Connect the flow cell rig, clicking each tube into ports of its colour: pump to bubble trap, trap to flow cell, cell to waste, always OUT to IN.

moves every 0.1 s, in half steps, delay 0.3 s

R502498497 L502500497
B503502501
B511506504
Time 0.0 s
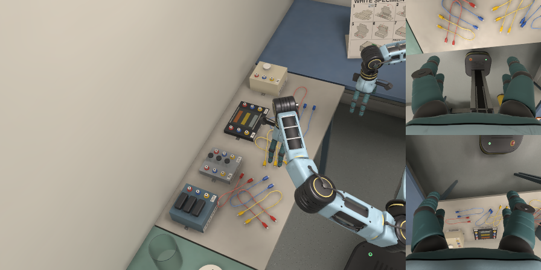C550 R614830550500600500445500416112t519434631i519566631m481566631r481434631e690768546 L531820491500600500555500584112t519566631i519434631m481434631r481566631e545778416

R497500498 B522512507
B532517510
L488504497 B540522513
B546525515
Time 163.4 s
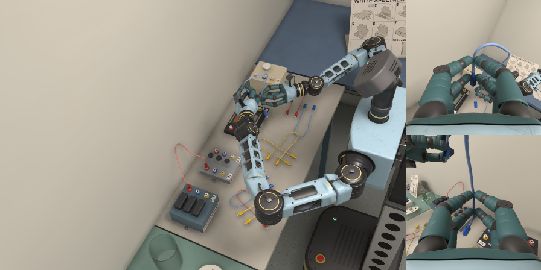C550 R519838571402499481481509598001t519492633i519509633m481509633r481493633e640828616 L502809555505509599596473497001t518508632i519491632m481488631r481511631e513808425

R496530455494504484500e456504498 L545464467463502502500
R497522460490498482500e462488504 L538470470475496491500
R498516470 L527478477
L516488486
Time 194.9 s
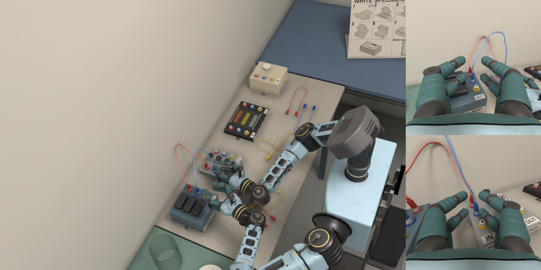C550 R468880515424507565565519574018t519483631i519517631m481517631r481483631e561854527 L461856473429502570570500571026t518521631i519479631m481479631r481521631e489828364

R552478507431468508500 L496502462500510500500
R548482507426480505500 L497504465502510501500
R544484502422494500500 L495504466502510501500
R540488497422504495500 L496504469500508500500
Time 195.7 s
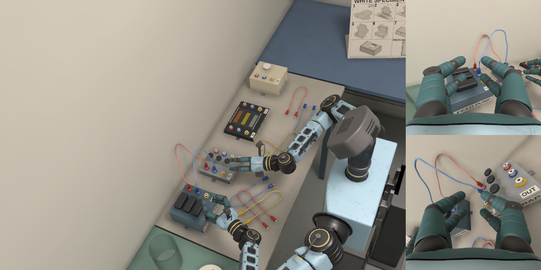C550 R484875515407528523536578551026t519479631i519521631m481520631r481479631e589844553 L459858461436501577577500564026t518521631i519479631m481479631r481521631e495824351

R520502472430532479500 L499502476500506500500
R517504470435534475500 L499502476500508500500
R513504468438538470500 L499502476500508500500
R512504467441538467500e452512479 L500502478500508500500
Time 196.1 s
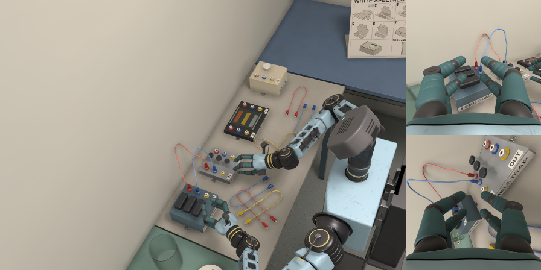C550 R488875513412543520546588514026t519479631i519521631m481520631r481479631e592844554 L459858458439501579579500561026t518521631i519479631m481479631r481521631e498822346

R510504466444540462500e445510474 L500502478502506501500
R508502465449540458500 L500502478501506503500
R506502464452540453500 L501502477499506502500
R505502463455540448500 L502502475500508500500
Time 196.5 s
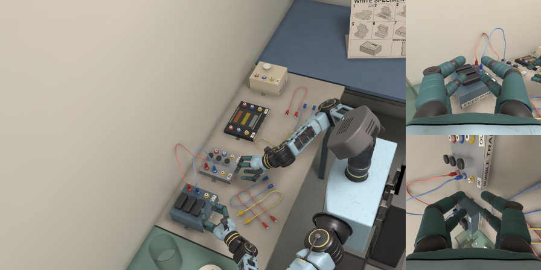C550 R490876507425563518558576471026t519479631i519521631m481521631r481479631e586846551 L458858454443501582582499557026t518521631i519479631m481479631r481521631e501821343

R502500463459538445500 L502502475500508500500
R500498462464536441500 L503504476
R499498461469534437500 L503504476500506500500
R496498457473534435500e412474441 L504504474500508500500
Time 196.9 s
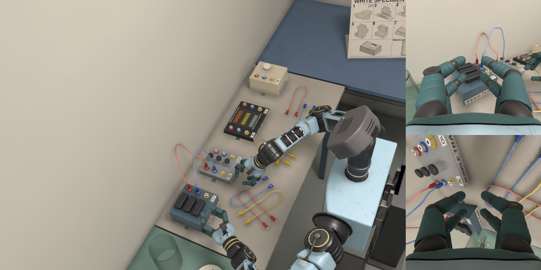C550 R492878501452587510563542435026t519479631i519521631m481521631r481479631e576848545 L458859449446501584584500554026t518521631i519479631m481479631r481521631e504819340

R495500452479534432500e405450444 L505504470500510500500
R493502444489528443500e412436449 L506506464500510500500
R495506433503516469500e431440459 L509510456502512501500
R496518424512504493500e453458463 L514512448501514503500
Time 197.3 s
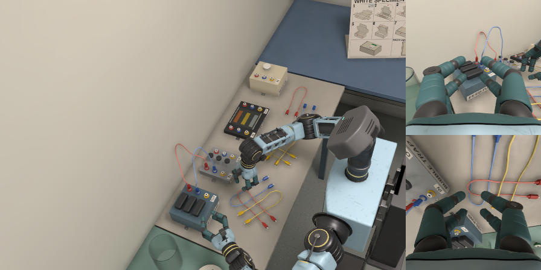C550 R492878494488599499556506417026t519479631i519521631m481521631r481479631e562847535 L458860445450501587587500550026t518521631i519479631m481479631r481521631e507818337

R498536421511498505500e466482460 L520516439499514502500
R499546431 L520516439500512500500
R500542455 L515512455500508500500
R501530479 L510508473500506500500
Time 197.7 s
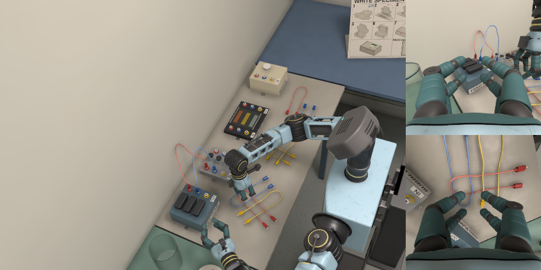C550 R491880482506600501549497413026t519479631i519521631m481521631r481479631e549838528 L460862437456500590590500544026t518521631i519479631m481479631r481521631e511816334

hold
R502506501
L503498499
hold
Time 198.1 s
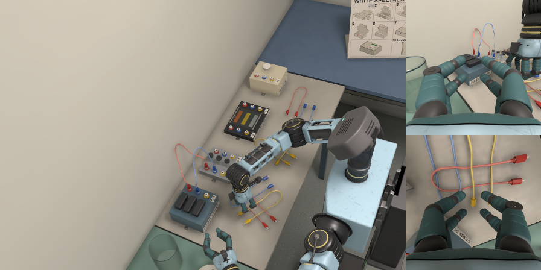C550 R490887474505600502549500413026t519479631i519521631m481521631r481479631e546838522 L462864430460500592592500540026t518521631i519479631m481479631r481521631e515814331

hold
R499512497501502498500t500504500i500496500m500497500r500504500
R498524496503504495500t500503499i500495499m500496499r500505499
R496538495505504492500t500507498i500489497m500490497r500511497
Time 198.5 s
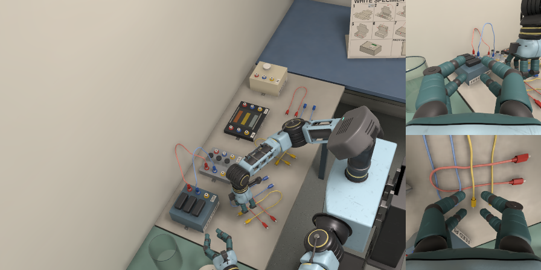C550 R490887474504600502549500413026t519479631i519521631m481521631r481479631e547839522 L462864429461500592592500539026t518521631i519479631m481479631r481521631e516814330

R496544495505504492500t500502499i500496499m500497499r500504499
R497544498t500506499i500491497m500492498r500508497
R501538498t500498502i500504502m500503502r500496502
R503528502i500505502r500495502
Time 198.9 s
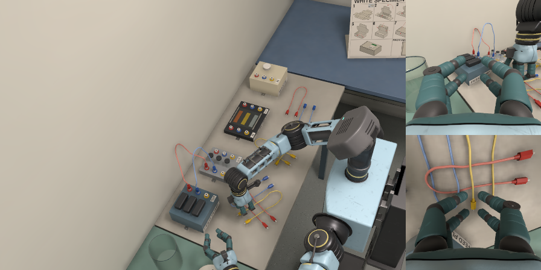C550 R490892474508600504548500412013t519484630i519514630m481515629r481486630e546839520 L462864429461500592592500539026t518521631i519479631m481479631r481521631e516814330

R506518502t500497501i500506502
R503510502
hold
Rm500502501
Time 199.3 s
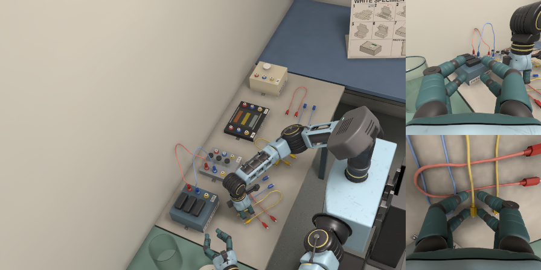C550 R489898473510599505547500412016t519483631i519515631m481515631r481485631e545841516 L462864429461500592592500539026t518521631i519479631m481479631r481521631e516814330

Rt500505500i500495500m500496501r500503501
hold
Rt500505500i500495500m500496500r500504500
Rt500505500i500495500m500495500r500505500
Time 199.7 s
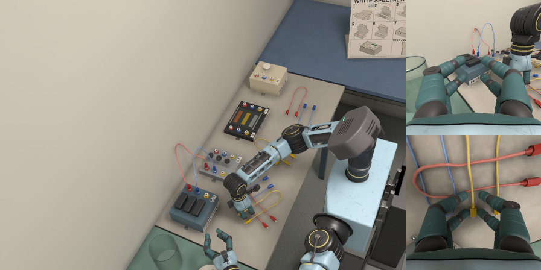C550 R489898473509599505547500412017t519483631i519517631m481515631r481484630e546841517 L462864429461500592592500539026t518521631i519479631m481479631r481521631e515814330

Rt500505500i500495500m500494500r500505500
Rt500505500i500495500m500499500r500501500
Rt500505500i500495500
R503508502t500506499i500494499r500500499
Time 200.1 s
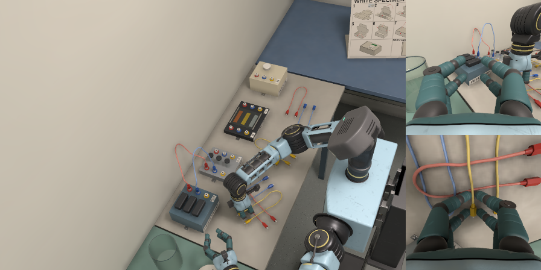C550 R489898473509600504547500412004t519490631i519510631m481513631r481486631e546841517 L462864429461500592592500539026t518521631i519479631m481479631r481521631e515814330

Rt500507499i500493499
Rt500504498i500495498m500498499r500502499
Rt500509496i500487494m500491497r500510497
Rt500513493i500480490m500483493r500517493
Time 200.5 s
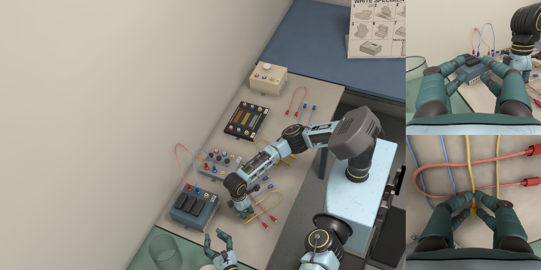C550 R489898473509600504547500412000t519493632i519509633m481513631r481486631e546841517 L462864429461500592592500539026t518521631i519479631m481479631r481521631e515814330

Rt500516492i500477487m500479491r500520491
R503506502501502498500m500480491
hold
hold
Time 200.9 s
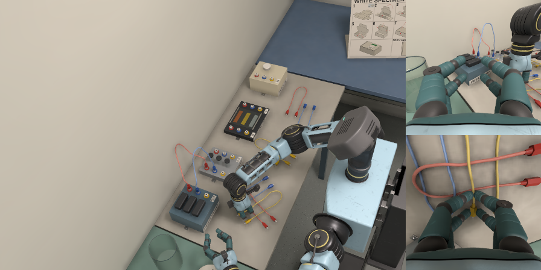C550 R489898473509599504547500412000t519493632i519508632m481512630r481488630e546841517 L462864429461500592592500539026t518521631i519479631m481479631r481521631e515814330

hold
hold
R503494502 Lt500511500i500489500m500488500r500512500
R503476502
R503440502
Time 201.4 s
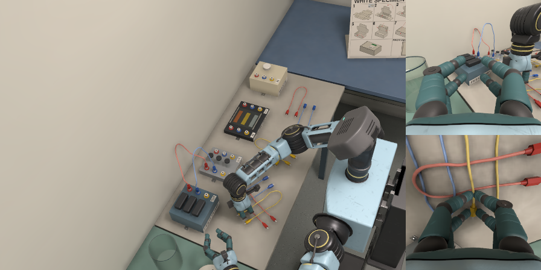C550 R489898473509599504546500411000t519493632i519508632m481511630r481488630e546841516 L462864429461500592592500539026t518521631i519479631m481479631r481521631e515814330

R503406502502496504500
R505402503510484518500 Li500498500
R506416506519470533500
R506436509524458548500 L503500502
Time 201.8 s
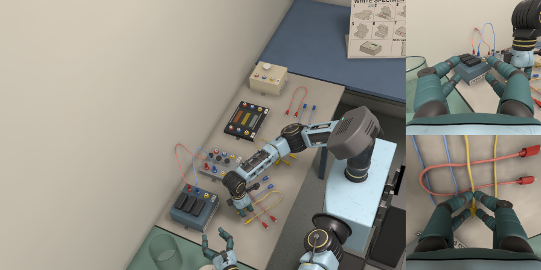C550 R489893473510599505546500411000t519493632i519508632m481511631r481488630e545840517 L462864429461500592592500539046t518532631i519469631m481468631r481532631e516814330

R509450513524452556500 L504500505
R506456516522452559500 L509504508
R505460518518452561500 L511510512
R504462519515452562500 L515514514
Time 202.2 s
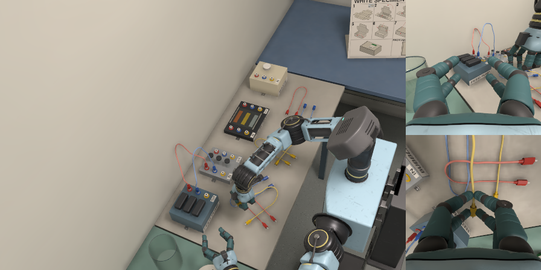C550 R489880474492599513557516419000t519493632i519508632m481511631r481488630e545835523 L462864429461500592592500539048t518532631i519468631m481467631r481533631e516814330

R505462522511452564500 L515516517500498500500
R503460525510450563500 L517516518
R503458528505448563500 L519518519500496500500
R503458528506446561500 L519518519500496500500
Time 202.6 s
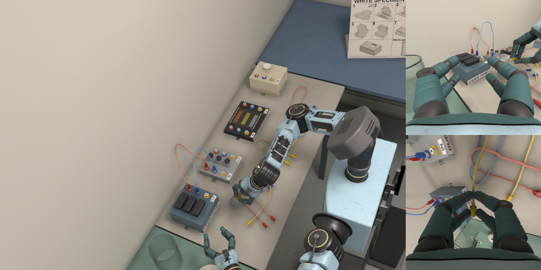C550 R489872478449585516566550444000t519493632i519508632m481511631r481488630e551832535 L463866431461500592592500539048t518532631i519468631m481467631r481533631e514815331

R506458528508444558500 L520516517500494500500
R507460526512442555500 L520514517
R508460524519440552500 L520512517500494500500
R509460523523440550500 L518512516
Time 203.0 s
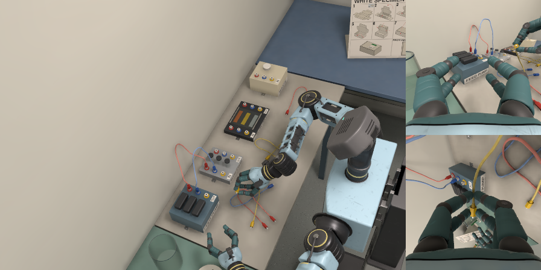C550 R488865482420560498556575465000t519493632i519508632m481511630r481488630e565830549 L466869434459500591591500541048t518532631i519468631m481467631r481533631e512817333

R509462520528438549500 L519508515500494500500
R510464518533440545500 L517506514
R511466516537440543500 L519506512500494500500
R509466515540442542500 L516506512
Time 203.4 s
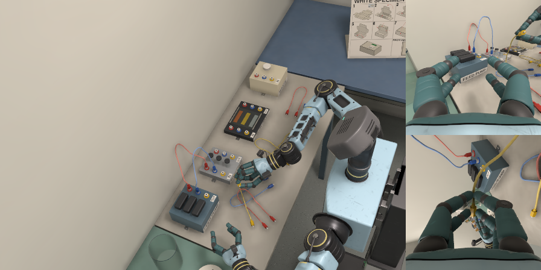C550 R488857485410535473539592491000t519493632i519508632m481511630r481488630e582827559 L469871437456500590590500544048t518532631i519468631m481467631r481533631e510818334

R509466513542442541500 L517504511499496502500
R511466509545442538500t500516492 L517504511499496502500
R512466508546444536500 L517504511500496500500
R514468504546444536500 L515504510500496500500
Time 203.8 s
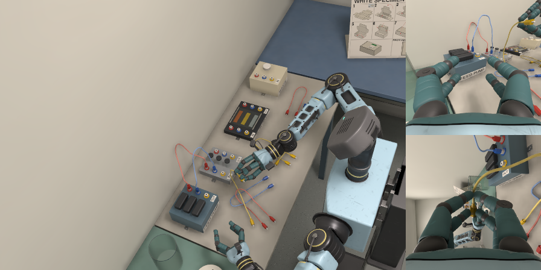C550 R490852487415523452516597518000t519493632i519508632m481511630r481488630e593822562 L471872439454500589589500546048t518532631i519468631m481467631r481533631e509820336

R515468502548444536500 L515502510500496500500
R516468501550444534500 L515502510500496500500
R514468500551444532500 L516502508500496500500
R515468498549444531500 L516502508
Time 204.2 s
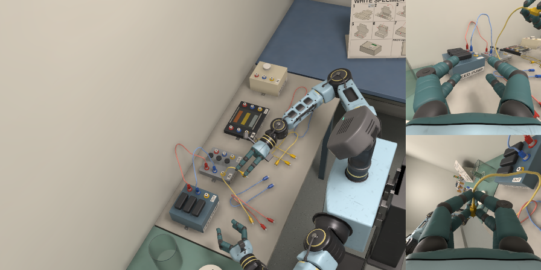C550 R492846488433522429480587546000t519493632i519508632m481511630r481488630e595818563 L474873441451500587587500549048t518532631i519468631m481467631r481533631e508822337

R518470497552444531500 L515500510500496500500
R521470497553444529500 L515500510500496500500e488504511
R524470496554444527500 L517502511500496500500
R527468496555446526500 L520502510500496500500
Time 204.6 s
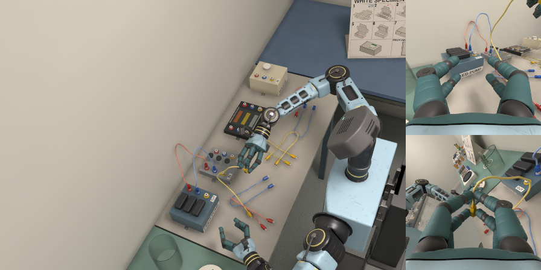C550 R495841487453533418448564556000t519493632i519508632m481511630r481488630e591813563 L476874442449500586586500551048t518532631i519468631m481467631r481533631e507823338

R528468497557448527500 L521504511
R536462499554452530500 L525502513500496500500
R542458501552458533500 L525504516500496500500
R540464504541470533500 L524502515
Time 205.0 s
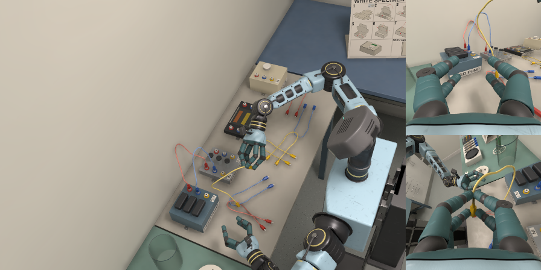C550 R499836487472553420422536551000t519493632i519508632m481511630r481488630e585807562 L479874444447500585585500553048t518532631i519468631m481467631r481533631e505824340

R533470504527484529500 L519502512500498500500
R521464504514494519500 L512500508
R511452502e508480498
R504444500e500476496
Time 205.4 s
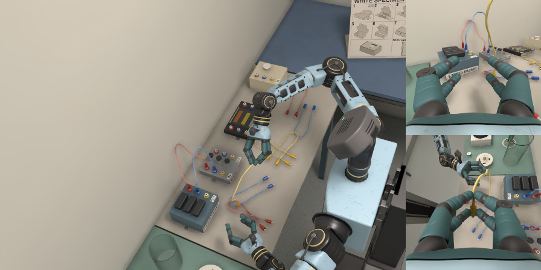C550 R504831487478569431409510539000t519493632i519508632m481511631r481488630e584800561 L482875446446500584584500554048t518532631i519468631m481467631r481533631e504827342

R501440498e497472493
R502440497
R501440498
R503444499
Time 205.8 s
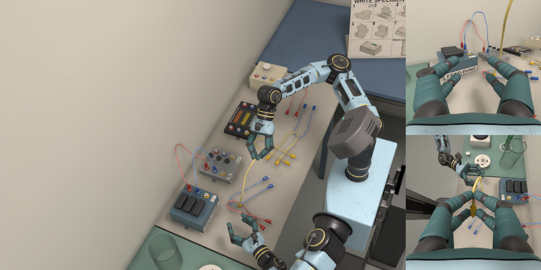C550 R507823488474571435407500537000t519493632i519508632m481511631r481488630e587796561 L483875447445500584584500555048t518532631i519468631m481467631r481533631e503827342

R503446499
R503450499
R503452499
R503454499
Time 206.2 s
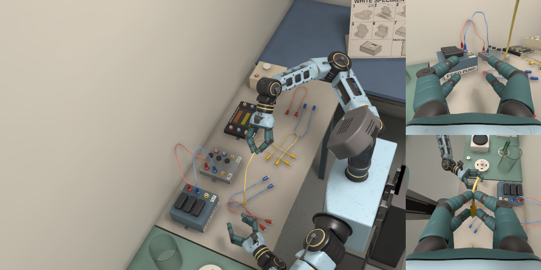C550 R507813488474571435407500537000t519493632i519508632m481511631r481488630e586792560 L483875447445500584584500555048t518532631i519468631m481467631r481533631e504828342

R503456499
R503458499
R503460499
R503464499
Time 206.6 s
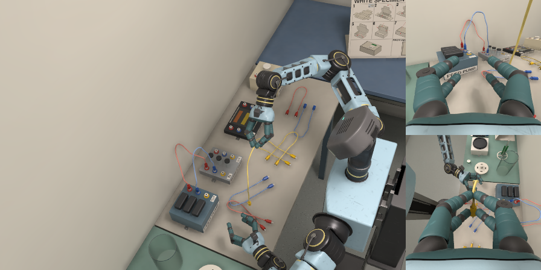C550 R507805488474571435407500537000t519493632i519508632m481511631r481488630e585790559 L483875447445500584584500555048t518532631i519468631m481467631r481533631e504828342

R501470498
R503480499
hold
hold
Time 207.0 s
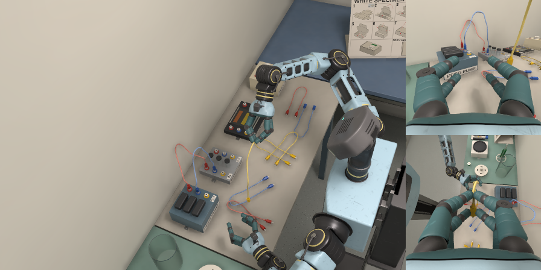C550 R507798488474571435407500537000t519493632i519508632m481511631r481488630e584787558 L483875447445500584584500555048t518532631i519468631m481467631r481533631e504828342

hold
hold
hold
hold
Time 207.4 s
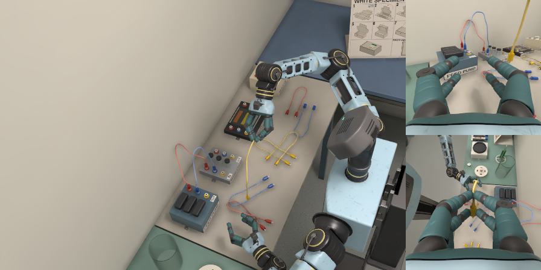C550 R507797488474571435407500537000t519493632i519508632m481511631r481488630e583787557 L483875447445500584584500555048t518532631i519468631m481467631r481533631e504828342

hold
hold
hold
hold
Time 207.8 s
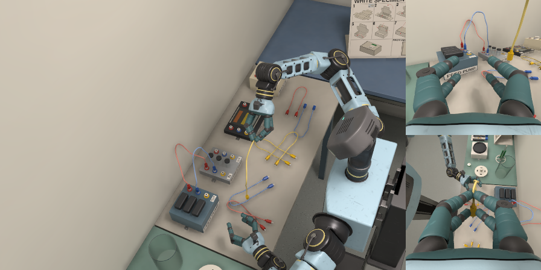C550 R507797488474571435407500537000t519493632i519508632m481511631r481488630e583787557 L483875447445500584584500555048t518532631i519468631m481467631r481533631e504828342

hold
R496498500
R488498497
R473500494e477488488
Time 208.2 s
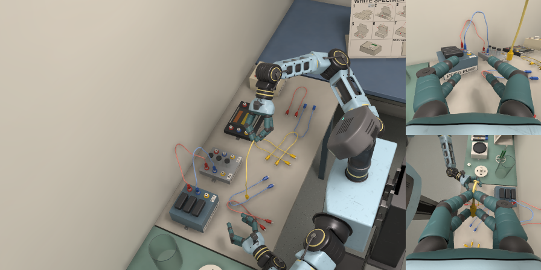C550 R507797488474571435407500537000t519493632i519508632m481511631r481488630e583787557 L483875447445500584584500555048t518532631i519468631m481467631r481533631e504828342

R460500491
R446498487
R436498485
R427500484
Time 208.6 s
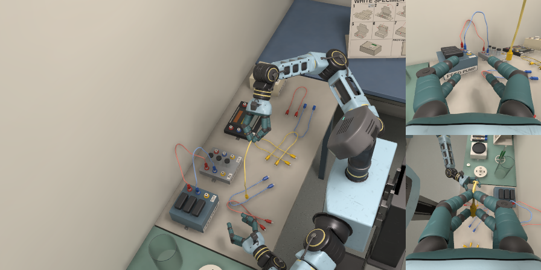C550 R505797487474571435407500537000t519493632i519508632m481511631r481488630e582786556 L483875447445500584584500555048t518532631i519468631m481467631r481533631e504828342

R421500483
R421500483
R424498485
R433498486
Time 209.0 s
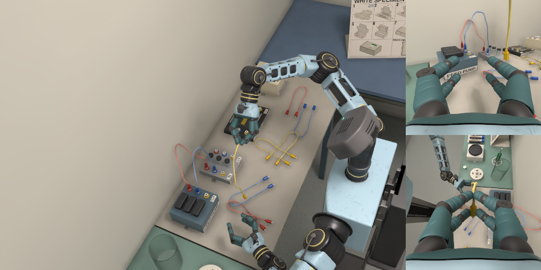C550 R492797485475571435407501537000t519493632i519508632m481511631r481488630e573784552 L483875447445500584584500555048t518532631i519468631m481467631r481533631e503828342

R444500488
R460500491
R474498496
R487498499
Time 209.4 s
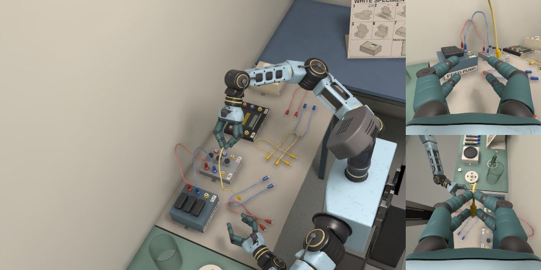C550 R479797482475571435407501537000t519493632i519508632m481511631r481488630e562784544 L483875447445500584584500555048t518532631i519468631m481467631r481533631e504828342

R496498500
hold
hold
hold
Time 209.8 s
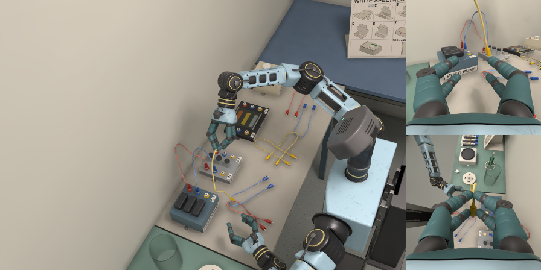C550 R474797481474571435407500537000t519493632i519508632m481511631r481488630e557784540 L483875447445500584584500555048t518532631i519468631m481467631r481533631e504827342

hold
hold
hold
hold
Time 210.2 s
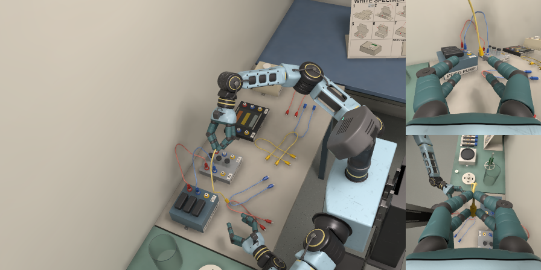C550 R474797481474571435407500537000t519493632i519508632m481511631r481488630e557784540 L483875447445500584584500555048t518532631i519468631m481467631r481533631e504827342

hold
hold
hold
hold
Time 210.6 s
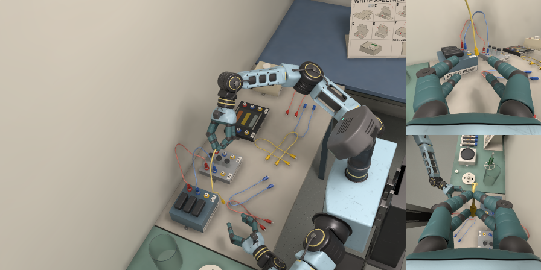C550 R474797481474571435407500537000t519493632i519508632m481511631r481488630e557784540 L483875447445500584584500555048t518532631i519468631m481467631r481533631e504827342

hold
hold
hold
hold
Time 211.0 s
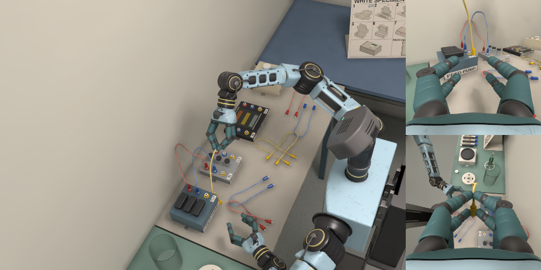C550 R474797481474571435407500537000t519493632i519508632m481511631r481488630e557784540 L483875447445500584584500555048t518532631i519468631m481467631r481533631e504827342

hold
hold
hold
hold
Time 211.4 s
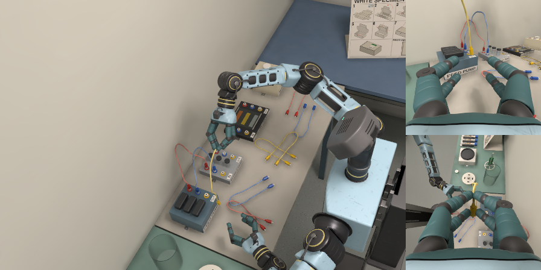C550 R474797481474571435407500537000t519493632i519508632m481511631r481488630e557784540 L483875447445500584584500555048t518532631i519468631m481467631r481533631e504827342

hold
hold
hold
hold
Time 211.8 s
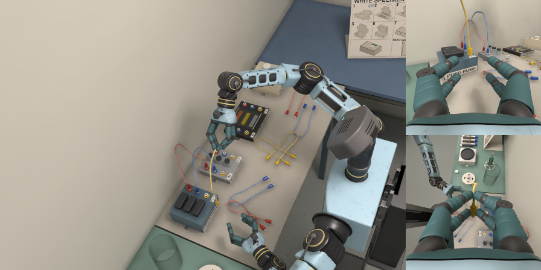C550 R474797481474571435407500537000t519493632i519508632m481511631r481488630e557784540 L483875447445500584584500555048t518532631i519468631m481467631r481533631e504827342

hold
hold
hold
hold
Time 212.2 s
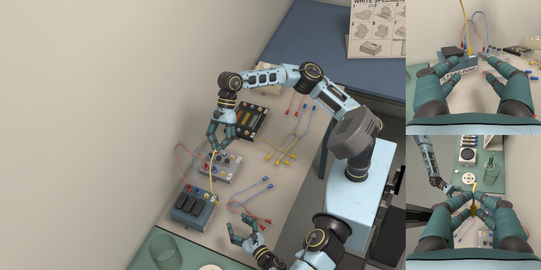C550 R474797481474571435407500537000t519493632i519508632m481511631r481488630e557784540 L483875447445500584584500555048t518532631i519468631m481467631r481533631e504827342

hold
hold
hold
L487494520507496500500t500497500i500502500m500502500r500497500
L467490541514492500500t500491500i500508500m500509500r500491500
